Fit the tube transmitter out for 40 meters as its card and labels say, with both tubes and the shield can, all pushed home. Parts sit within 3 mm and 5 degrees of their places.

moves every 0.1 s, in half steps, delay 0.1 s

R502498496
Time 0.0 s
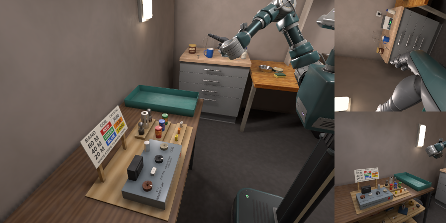C533 R564547508447484583572543554096t515488623i521606624m504606625r487607622l472604602e629508489

B504501502
B512503507
B524506513
B536510519
R492502498 B544512524
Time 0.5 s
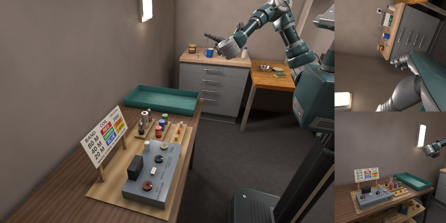C533 R555547506445484582571543556096t515488623i521606624m504606625r487607622l472604602e622508489

B547513526
B545512525
B540511521
B531509517
B521506512
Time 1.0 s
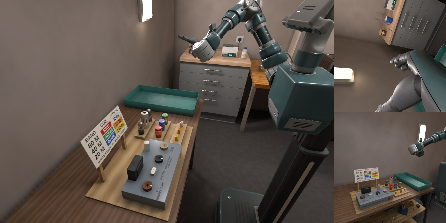C533 R521548497438484577566543562096t515488623i521606624m504606625r487607622l472604602e591508486

hold
hold
hold
hold
hold
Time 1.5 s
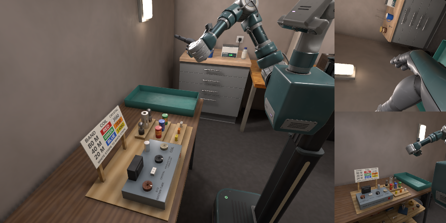C533 R518547496437484576565544563096t515488623i521606624m504606625r487607622l472604602e584508486

hold
hold
hold
hold
hold
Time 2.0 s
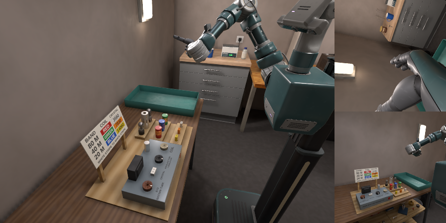C533 R516547496437484576565543563096t515488623i521606624m504606625r487607622l472604602e584508485

hold
Ri499500500m500495500r500499500
Ri497500500m500471496r500482501l500495503
Ri495500500m501446477r501452490l503467506
Ri495500500m502447460r502437461l507440489
Rm502468455r502455449l507442460
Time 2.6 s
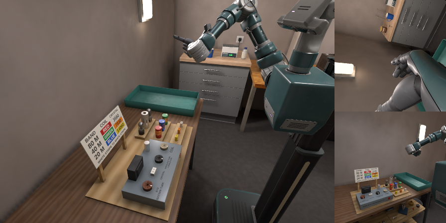C533 R516547496437484576565543563081t515488623i517605624m505564613r488572618l474584609e584508485

Rl502469454
Rm500499489r501498480l501494469
Rm500499496l501501491
Rr500500495l501501496
R502502496r500500498l501500498
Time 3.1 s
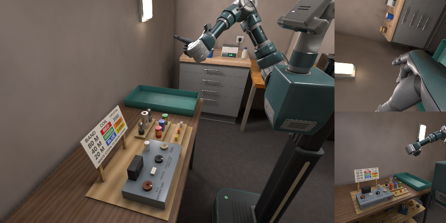C533 R516547496437484576565543563072t515488623i515605624m506544575r490540568l479539562e583508485

R500510496496498498500l500500498
R496524496488498495500l500500499
R495542493481496492500e493512511
R493558489473494487500e491514513
R494574483465492484500e490518519
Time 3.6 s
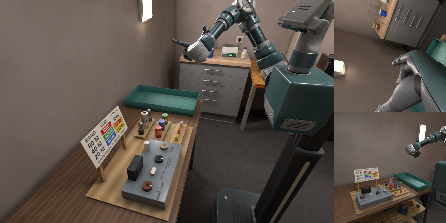C533 R515555495435495576565546560072t515488623i515605624m506543574r490540567l479539560e582510487

R494590475458492482500e487524525
R497604466450490481500e485530529
R503612452442490480500e487534533
R511616435434492479500e486538535
R518616417426494476500e486544537
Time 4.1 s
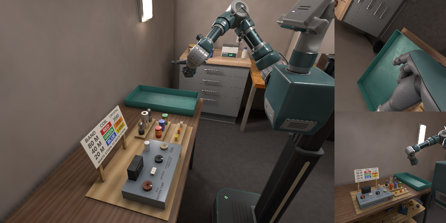C533 R514583485432539562570558541072t515488623i515605624m506543574r490540567l479539560e579516493

R524610398420494478500e488550541
R530598380414498479500e492554543
R536580365407504481500e493558546
R537554353403510482500e497562548
R533522349401516484500e501566548
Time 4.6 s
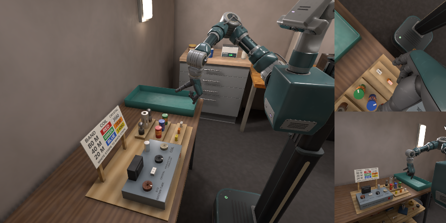C533 R522611453443581513581558493072t515488623i515605624m506543574r490540567l479539560e576529502

R523490350399524486500e505570549
R510458362397532486500e511572549
R492430383397542484500e515576548
R471410413401550482500e521576546
R449398447405560480500e526576543
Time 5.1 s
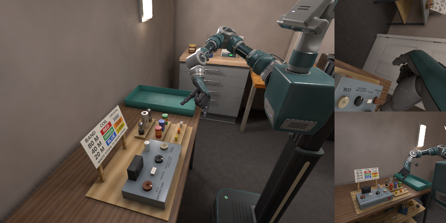C533 R524602416448573455573511433072t515488623i515605624m506543574r490540567l479539560e577546514

R432398481412566477500e528576539
R422412512420570474500e529572533
R418434534431570469500e525566527
R423456545441568464500
R431480545448564461500
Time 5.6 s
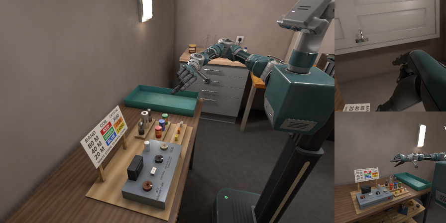C533 R504579416431551449516443420072t515488623i515605624m506543574r490540567l479539560e583562522

R444500541454560459500
R456516536460554458500e494552499
R467528531466550456500e492548497
R477542530471548453500e490544495
R489550531473546453500e493542493
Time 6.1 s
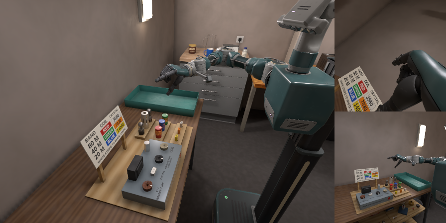C533 R491583428432564465454425453072t515488623i515605624m506543574r490540567l479539560e583574523

R499556530477542453500e494536495
R509562529480540456500e495534493
R517564528484538456500e497536494
R525560527486536456500e499532494
R532562523490532457500e498526496
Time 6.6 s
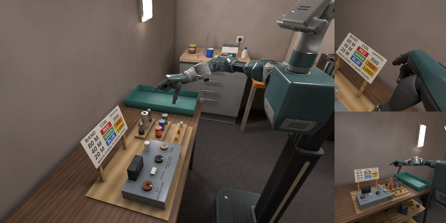C533 R493600437452583473415448492072t515488623i515605624m506543574r490540567l479539560e581584522

R534558520494528461500e498524496
R538552518496524463500e501528494
R541546516495522465500e503528494
R541540514499520470500e502518498
R537534512501516474500e500516496
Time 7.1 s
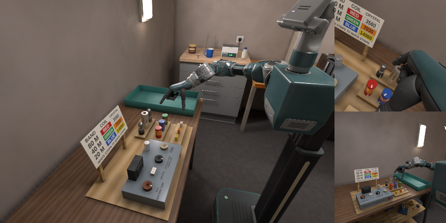C533 R504615442476594476403480516072t515488623i515605624m506543574r490540567l479539560e581592520

R533528509500514476500e500516496
R529524507500512480500e500512496
R525518507502508484500e502510498
R520512504501506488500e502510498
R512506501501504492500
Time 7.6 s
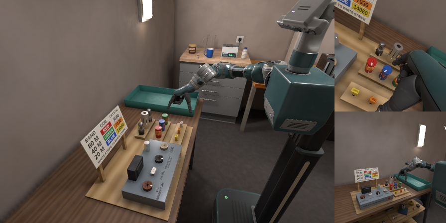C533 R513621446492597478404498527072t515488623i515605624m506543574r490540567l479539560e581596519

R506502499
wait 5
R502498496
hold
hold
R502500496
hold
hold
hold
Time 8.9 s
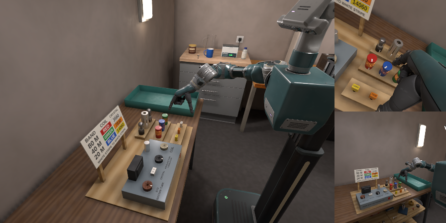C533 R514622445494597478404500528072t515488623i515605624m506543574r490540567l479539560e581596519

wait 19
R500506498t500505502i500489502
R502512498t500510502i500484502
R502518500t500511501i500484501
R502520500t500512500i500489500
R502526500t500510500i500489500
R500528500t500511500i500488500
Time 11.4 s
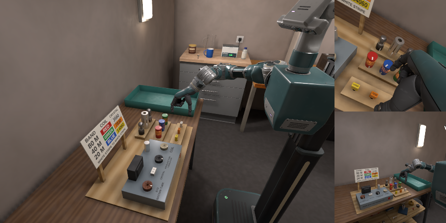C533 R514625446494597478404500528051t515500625i515588625m506543574r490540567l479539560e582598519

R500530500t500511500i500489500
R502530500t500510500i500488500
R502528500t500509500i500490500
R502526498t500509500i500494500
R502524498t500510500i500496500
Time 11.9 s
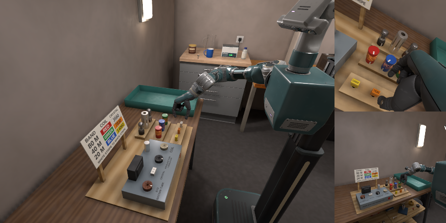C533 R514633447494597478404500528027t515515625i515570626m506543574r490540567l479539560e585601519

R502522500t500503500
R502518500t500503499i500493499m500500499r500500498l500500499
R502512500t500502500i500499500m500501500r500500499l501500500
R500508498t500503499i500498499
Rt500507499i500496499m500500499r500500499l500500499
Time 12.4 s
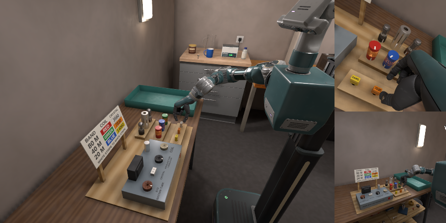C533 R514639447494597478404500528015t515523624i515564625m506543573r490540565l479539559e587604519

Rt499500500i500501500m500500501r500500501l500500501
Rt500503500i500498500m500499500r500500499l500500499
R502500496t500500501i500504501m500500501r500500501l500500501
R503518494
R501538492
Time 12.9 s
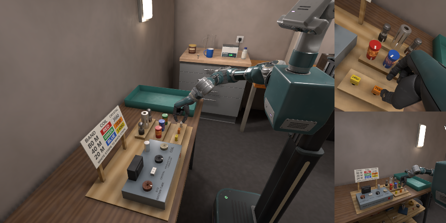C533 R514640447494597478404500528011t515528624i516564625m506543574r490540566l479539559e587604519

R501550490500502502500i499501500e507518495
R501552490t500504500i500497500
R501542492t500506500i500494500
R501532494t500506500
R500518496t500506500i501494500
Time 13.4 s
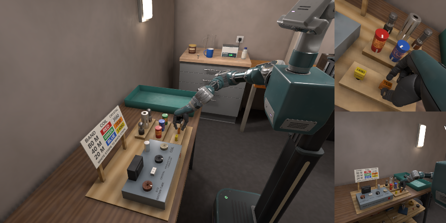C533 R514652445493597478404500529006t515532625i516562626m506544574r490540566l478539560e588609517

R502510496t500505500i501494500
R502502498t500505500i501494500
Rt500503499i500496499
Rt500507497i501492496m500500497r500500497l501500498
Rl501500497
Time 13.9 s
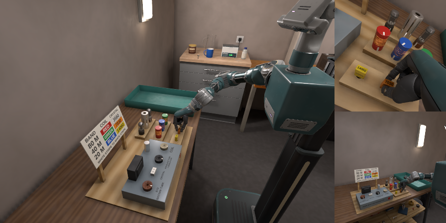C533 R514654445493597478404499529001t515535625i516558626m506544574r490540566l478539560e589610517

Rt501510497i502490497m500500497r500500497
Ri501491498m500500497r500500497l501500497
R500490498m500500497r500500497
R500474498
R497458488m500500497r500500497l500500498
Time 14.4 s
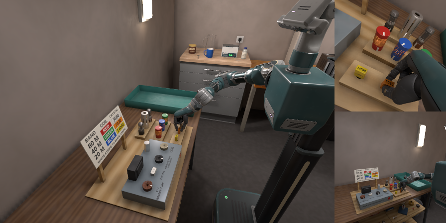C533 R514653445493597478404499529000t515536624i516558626m506544569r490540561l479539555e588610517

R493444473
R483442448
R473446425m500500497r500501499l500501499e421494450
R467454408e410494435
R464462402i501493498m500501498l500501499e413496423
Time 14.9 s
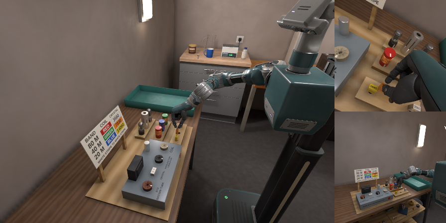C533 R509639433493597478404499529000t516540623i517552625m506544565r490540559l479540553e577608511

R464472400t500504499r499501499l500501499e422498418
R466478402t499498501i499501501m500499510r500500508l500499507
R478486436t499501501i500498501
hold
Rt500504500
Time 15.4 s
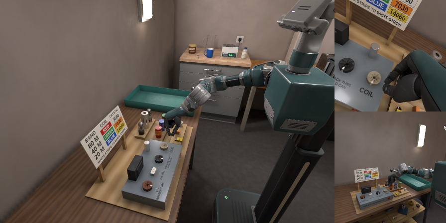C533 R501633411493597479404499529000t515540624i516553626m506543573r490540565l479539559e557607490

Rt501505498i501494498m500501500r500500499l500500499
Rt501507497i502492497m500500497r500500497l501500497
Rt501505498i501494498
R502500502500498500500t500504499
R506498517500490500500t500499500i499501500l500500501
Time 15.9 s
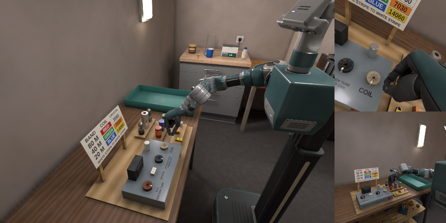C533 R501633412493597478404499529000t515540624i517551625m506543572r491540564l479539557e557607490

R509496529498480500500t500491500i499510500m500500502r500500502
R509498531498470498500t500487500i498515500m500500503l500500502
R508500525498466498500t500489500
R504498520498464498500l500500501
R504498519496464498500
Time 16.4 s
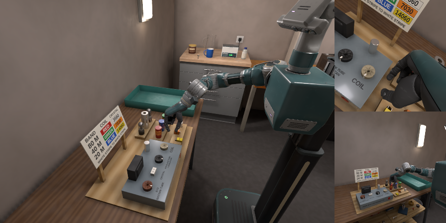C533 R503633419500597476400501506011t515528624i515565625m507543574r491540565l479539559e564606500

R504498519496464498500i500501500
R506500519498464498500
R504500517498464500500
R504500517496464500500
R504500517496464498500e514484520
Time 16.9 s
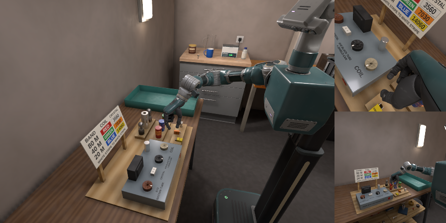C533 R504633424510596475404502472013t515527624i515566625m507543574r491540565l479539559e571603508

R504500519498464498500
R504500519498464498500
R506502517498464498500
R504502517498464498500
R504502517498464498500
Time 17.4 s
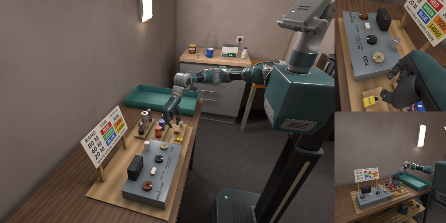C533 R505633430520595477418504442013t515527624i515566625m507543574r491540565l479539559e573601511

R505502515496462498500
R507504515496462498500
R507504515496464500500
R504504517498464500500
R504506517498464498500
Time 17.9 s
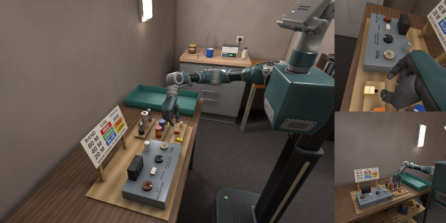C533 R507634435529594482442502418013t515527624i515566625m507543574r491540565l479539559e571602510

R505506515498464498500
R505508515498464498500
R507512515498464498500
R506520517498464498500
R506526517498470498500
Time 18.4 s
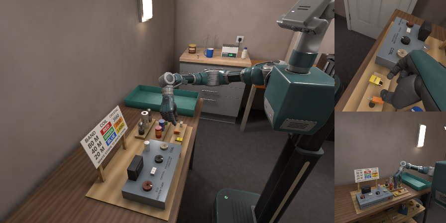C533 R508637440535593490472501404013t515527624i515566625m507543574r491540565l479539559e567602505

R505530513500482500500
R503528506
hold
R502504498500500500500
hold
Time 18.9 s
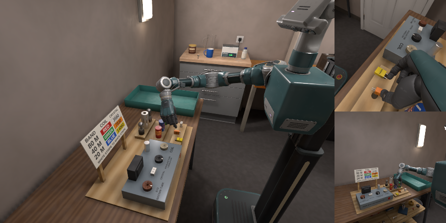C533 R509643443537593494484500401013t515527624i515566625m507543574r491540565l479539559e565605502

hold
R502514500e500500500
R504532504502500500500e502504500
R506544505
R504546500
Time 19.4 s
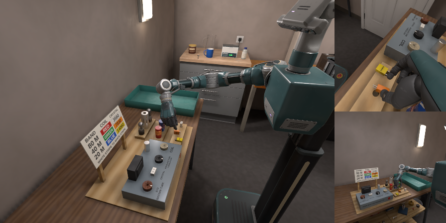C533 R509647444537593494484500401013t515527624i515566625m507543574r491540565l479539559e566605503

R502540498
R502528498
R502514498
R502504498500500500500
hold
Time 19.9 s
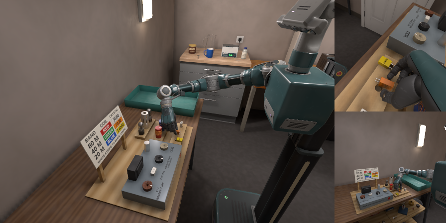C533 R509655444537593494484500401013t515527624i515566625m507543574r491540565l479539559e567609502

Rt500503500i500497500
Rt500505500i500495500
Ri500495500
Rt500504500i501494500
Rt500504500i501494500
Rt500504500i501494500
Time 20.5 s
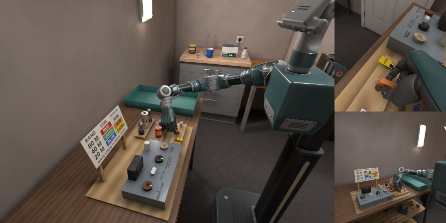C533 R509655444537593494484500401004t515532624i516560626m507543574r491540565l479539559e567609501

Rt500504500i501494500
Rt500503499i500496499
Rt501507498i501492497m500500497r499500498l500500498
Rt501507497r500500497
Rt501510497i502491497m500500497l501500497
